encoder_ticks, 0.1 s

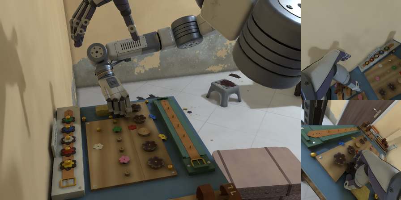R joints 56 27 -49 40 93 -97 -110, 585 -246 -6, -4 8 -100, -42 90 9, 28, tips 16 17 107, 16 77 107, 7 44 74, -10 40 66, -22 40 59. L joints 94 19 -69 89 59 -97 63, 611 28 355, 0 0 -100, -100 0 0, 96, tips 15 12 123, 21 -106 124, 4 -106 125, -13 -107 122, -28 -104 102. Torso joints 705. Base. Camera 608 659 546, -12 -87 -48, -99 14 -1
2691,2350,1489,2505,3102,947,796,28,16,17,107,16,77,107,7,44,74,-10,40,66,-22,40,59,3118,2263,1262,3065,2716,940,2760,96,15,12,123,21,-106,124,4,-106,125,-13,-107,122,-28,-104,102,705,0,0,2048

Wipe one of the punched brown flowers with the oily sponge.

2691,2350,1488,2505,3102,948,796,21,17,22,107,17,72,107,7,44,74,-10,40,66,-21,40,59,3118,2263,1262,3065,2716,940,2760,96,15,12,123,21,-106,124,4,-106,125,-13,-107,122,-28,-104,102,705,0,0,2048
